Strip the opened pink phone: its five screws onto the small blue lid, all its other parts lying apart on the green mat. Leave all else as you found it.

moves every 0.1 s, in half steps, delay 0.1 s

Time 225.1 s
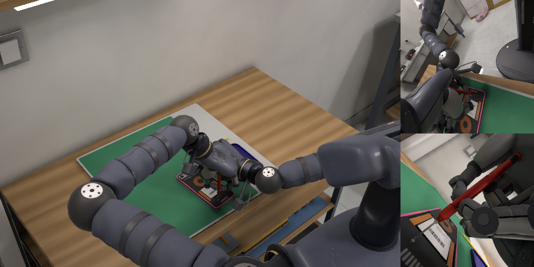C541 R507736496450564558435428523000t535565602i520542563m505540564r490538559l478537555e625707478 L518732464496600506400495503000t517466607i519446608m506455563r490457556l478458551e452675402

hold
L500500500
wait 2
L500502500500498500500
L500504500500496500500
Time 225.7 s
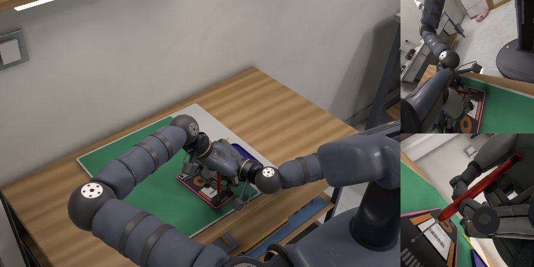C541 R507736496450564558435428523000t535565602i520542563m505540564r490538559l478537555e625707478 L518732465496600506400495503000t517466607i519446608m506455563r490457556l478458551e452675402

L500504500500494500500
L498504499500490500500
L498504499500486500500i501506497
L498504499500482500500t500496497i502506496
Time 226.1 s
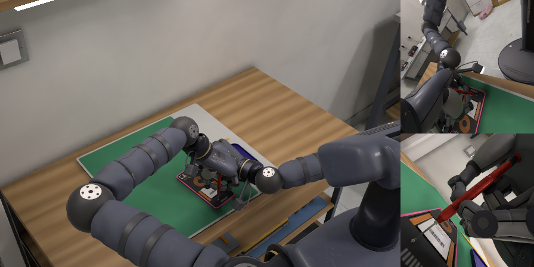C541 R507736496450564558435428523000t535565602i520542563m505540564r490538559l478537555e625707478 L518732465496600506400496497000t517466607i519446608m506455563r490457556l478458551e452675401

L498504499500480500500i502507496
L497504500500478500500i501507496m500500499
L498504499500474500500i500506496e495486488
L498504499500472500500
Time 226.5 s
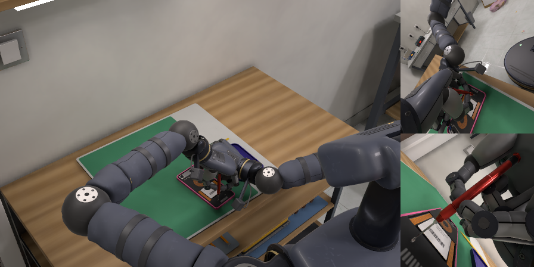C541 R507736496450564558435428523000t535565602i520542563m505540564r490538559l478537555e625707478 L518732465495600505402496482000t517466606i520446608m506455563r490457556l478458551e450674398

L497504500500470500500
L497504500499470502500
L498502499499470502500
L498502499500470500500
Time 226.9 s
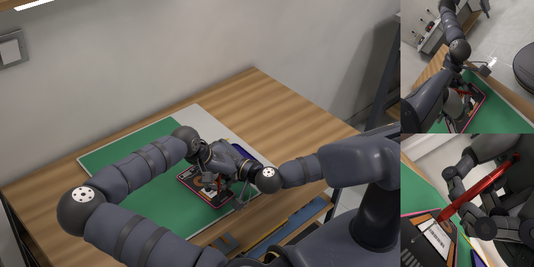C541 R507736496450564558435428523000t535565602i520542563m505540564r490538559l478537555e625707478 L518732465493600503408495461000t517466606i519446608m506455563r490457556l478458551e449671395

L498504499500470500500
L498504499500472500500e498478490
L498502499500472500500
L497502500500470500500
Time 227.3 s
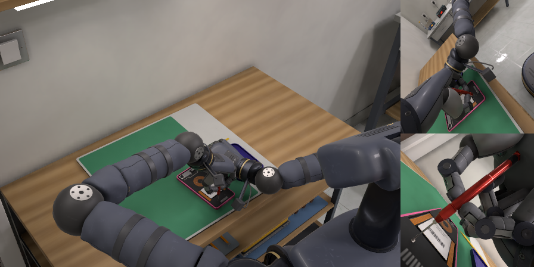C541 R507736496450564558435428523000t535565602i520542563m505540564r490538559l478537555e625707478 L518732464493600502419496441000t517466606i520446608m506455562r490457556l478458551e449667393

L497502500500470500500
L498502499500470500500
L498502499500470500500
L499502502500472500500
